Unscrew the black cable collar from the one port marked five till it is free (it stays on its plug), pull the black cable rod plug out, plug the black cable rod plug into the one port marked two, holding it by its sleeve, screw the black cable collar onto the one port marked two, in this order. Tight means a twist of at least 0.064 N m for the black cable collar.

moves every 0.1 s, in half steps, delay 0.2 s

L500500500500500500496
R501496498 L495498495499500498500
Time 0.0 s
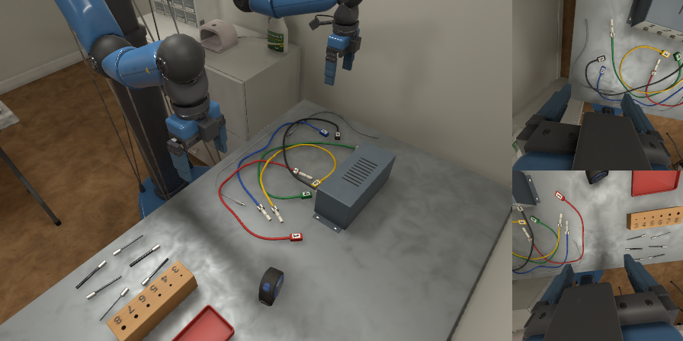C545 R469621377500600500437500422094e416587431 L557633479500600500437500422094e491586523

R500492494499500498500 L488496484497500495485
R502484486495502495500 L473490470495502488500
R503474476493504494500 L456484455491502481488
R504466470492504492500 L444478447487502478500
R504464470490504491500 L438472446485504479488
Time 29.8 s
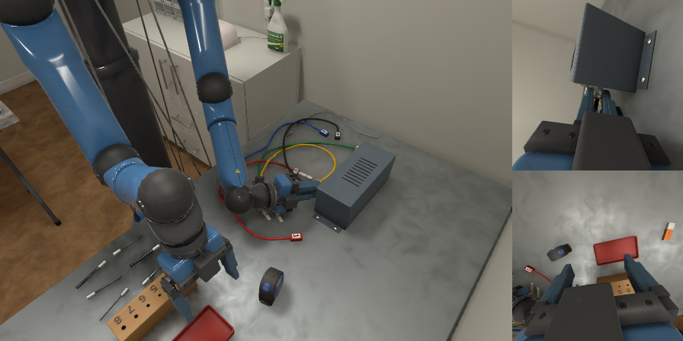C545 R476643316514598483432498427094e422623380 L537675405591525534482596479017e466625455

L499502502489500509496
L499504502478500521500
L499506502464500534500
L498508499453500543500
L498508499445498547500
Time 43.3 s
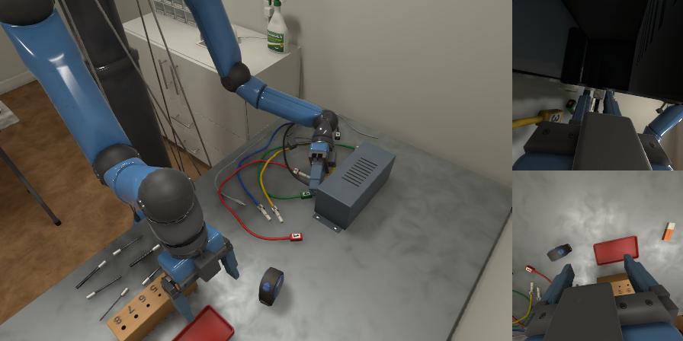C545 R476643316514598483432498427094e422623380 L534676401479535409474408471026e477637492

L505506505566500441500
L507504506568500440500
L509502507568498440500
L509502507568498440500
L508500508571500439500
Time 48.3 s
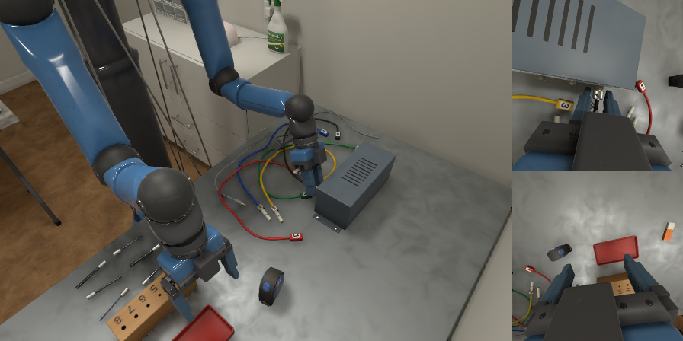C545 R476643316514598483432498427094e422623380 L535677403519586453436474428026e469638488

L494500507520504501500
L489502511530504504500
L488500513536504504500
L488500513538502504500
L491500510530502504500
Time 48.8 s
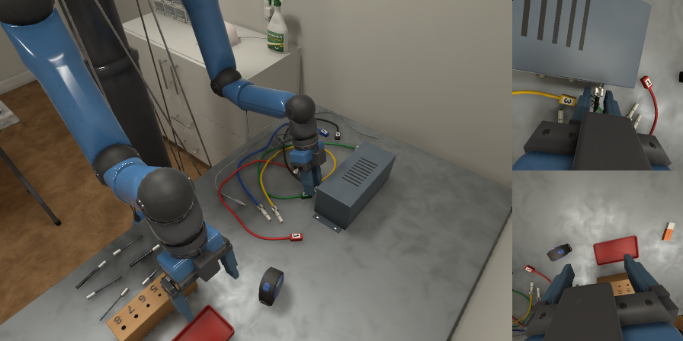C545 R476643316514598483432498427094e422623380 L533677405516592466434484426026e472637484

L494498507520502503474
L496498505510500501500
hold
hold
hold
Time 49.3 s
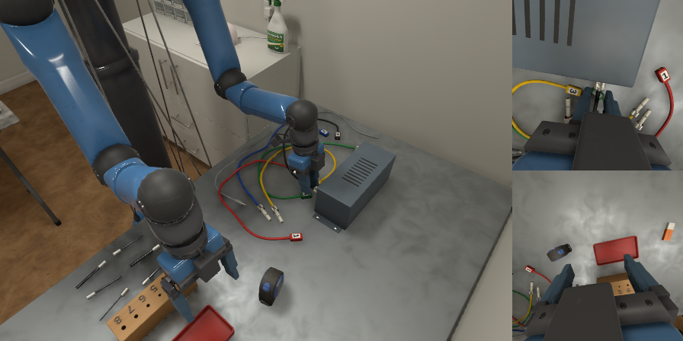C545 R476643316514598483432498427094e422623380 L531677407514598488433500425026e475634477

hold
hold
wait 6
L502500499
hold
hold
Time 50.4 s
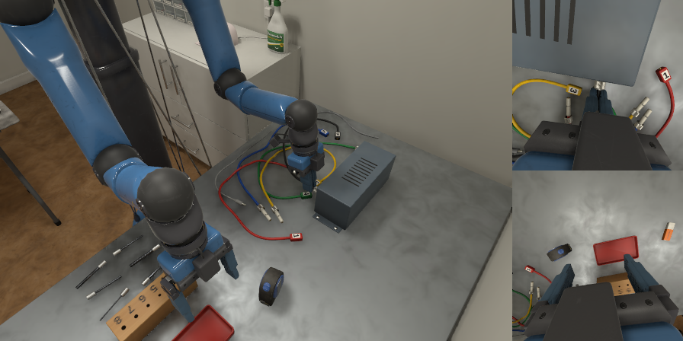C545 R476643316514598483432498427094e422623380 L531677407514598488434500425006e475634477

hold
L492500508
L478500519
L467500530502500501500
L459500536
L458500540
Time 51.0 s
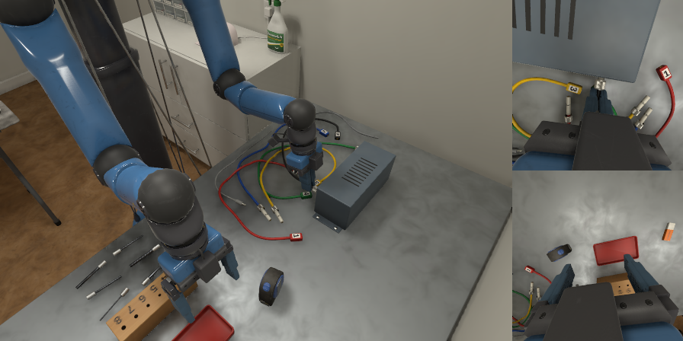C545 R476643316514598484432498427094e422623379 L530677408514598488434500425006e474635479

L468500539
L494500544
L521502551
L542502557
L551500562
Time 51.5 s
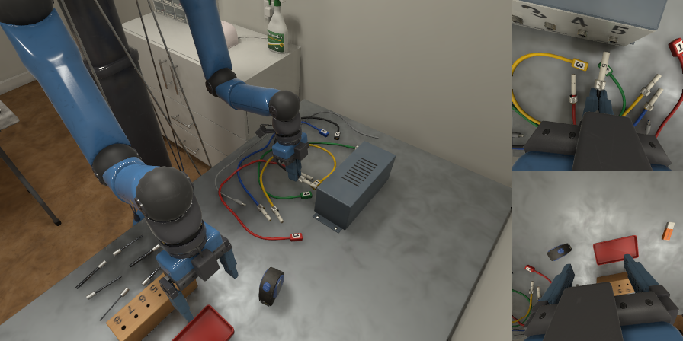C545 R476643316514598483432498427094e422623380 L522677419514598489433501425006e467639487

L553498562500500500500
L553498562
L548498553
L539498538
L530498519
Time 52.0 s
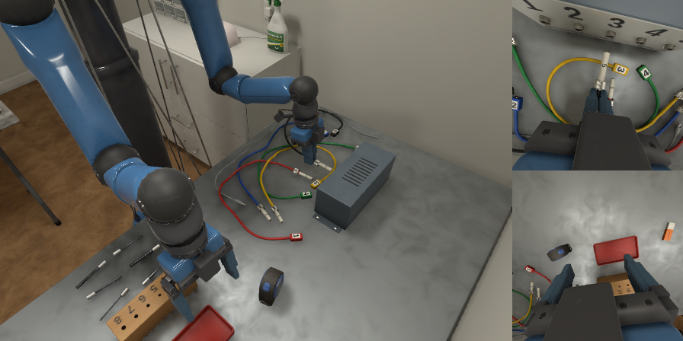C545 R476643316514598483432498427094e422623380 L536677436513598488433500425006e469639492

L522500504
L518500495
L513498489
L508498492
hold
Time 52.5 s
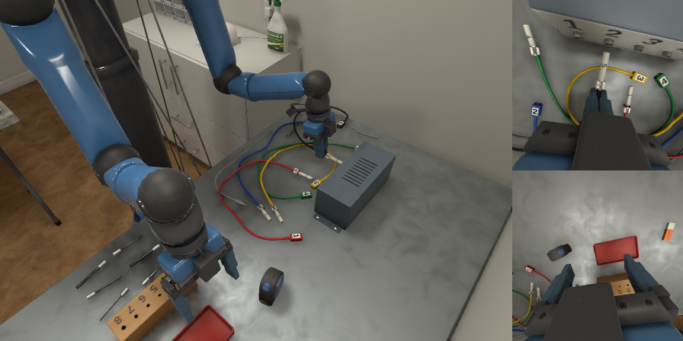C545 R476643316514598483432498427094e422623380 L544677440513598489433500425006e472638492

hold
hold
hold
hold
L498498501
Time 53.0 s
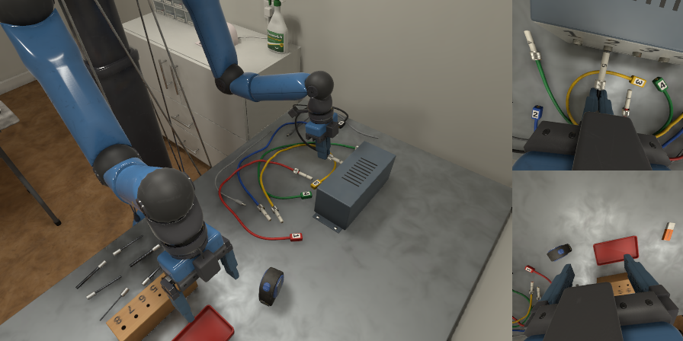C545 R476643316514598483432498427094e422623380 L545677439513598489433500425006e474638491

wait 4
L500500500
hold
L503500497
L506498493
L508498494
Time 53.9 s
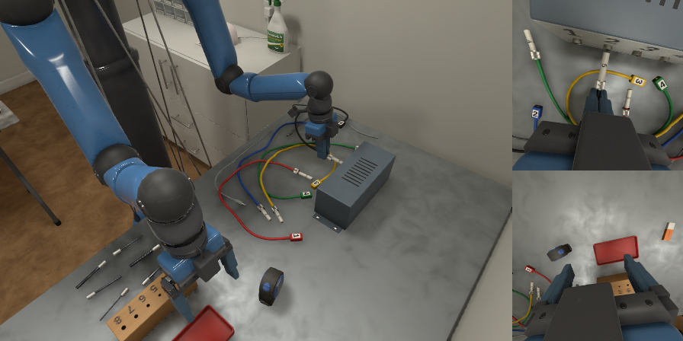C545 R476643316514598483432498427094e422623380 L545677439513598489434500425006e473638491

L508500494
L506498493
L503498497
hold
hold
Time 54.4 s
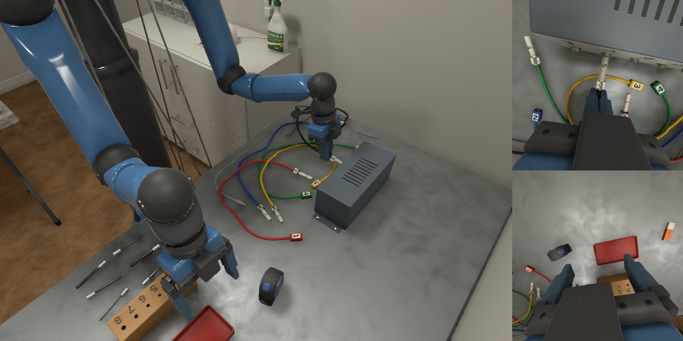C545 R476643316514598483432498427094e422623380 L547677437513598489434501425006e475637489

L503500497
L511500491
L517498484
L522498481
L525498478
L525498478
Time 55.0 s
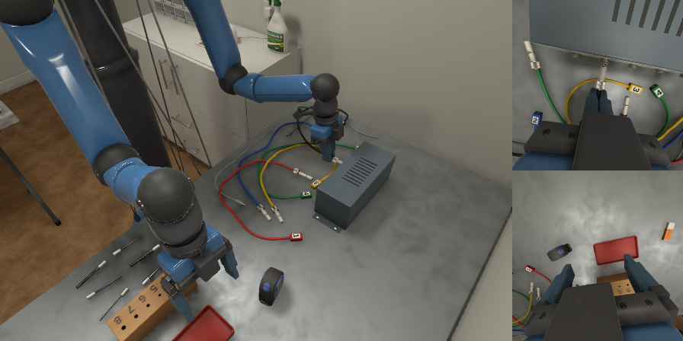C545 R476643316514598483432498427094e422623380 L548677436513599489434500425006e477636488

L524498480
L516498486
L510498492
L505498495
L503498497
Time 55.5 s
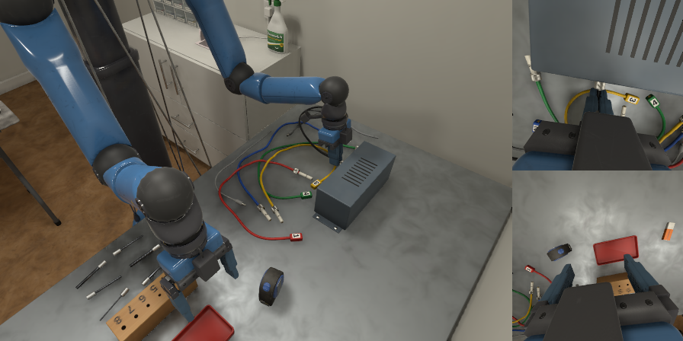C545 R476643316514598483432498427094e422623380 L553677432512599489434500425006e482634484

L500498500
hold
hold
L500498500
hold
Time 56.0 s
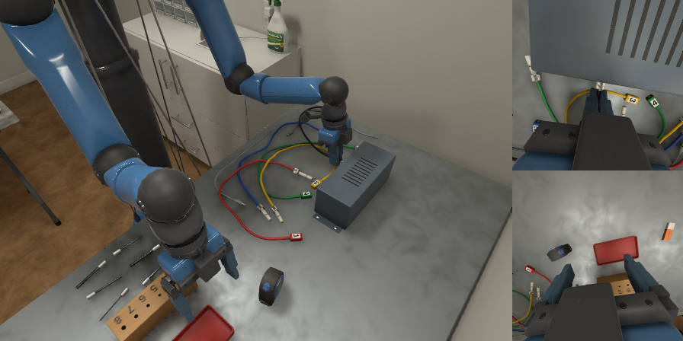C545 R476643316514598483432498427094e422623379 L553677432513599489433500425006e482635484

L500498500498500499520
hold
hold
hold
hold
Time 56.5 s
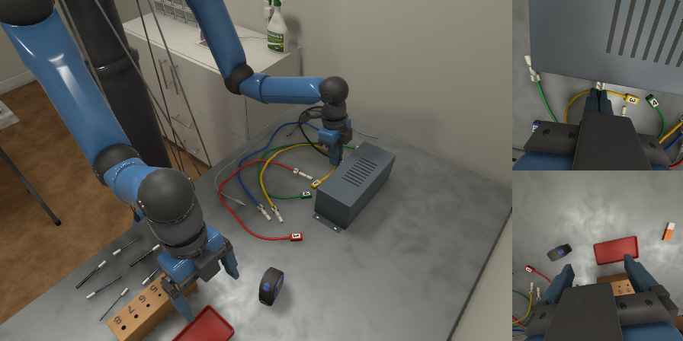C545 R476643316514598483432498427094e422623379 L553677432513599489434500425009e482635485

hold
hold
L501500498490500506500
L501500496478500513500
L502500494459498522500
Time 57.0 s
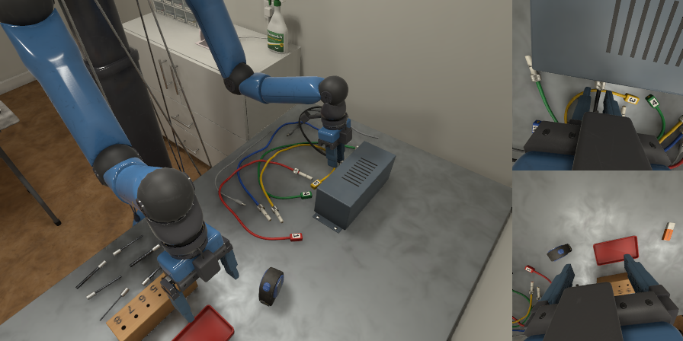C545 R476643316514598483432498427094e422623380 L553677432513598487433499425026e482635485

L500498492441496532500
L503496490434494538500
L503496488431492539500
L505494489431488541500
L505492491433486542500
